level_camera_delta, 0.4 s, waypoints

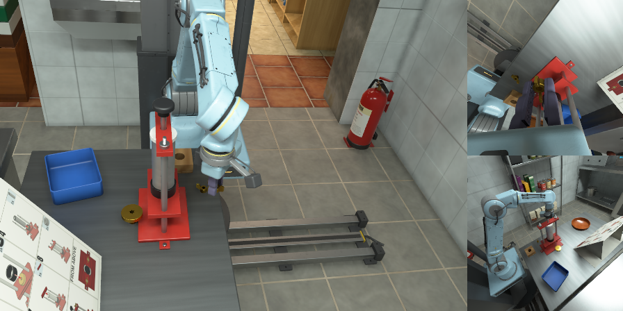R 27 635 636, 0 100 0, -44 0 -90, 16. Camera 804, 7 65 76, 99 -11 0

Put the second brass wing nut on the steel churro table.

R500606500500500500484
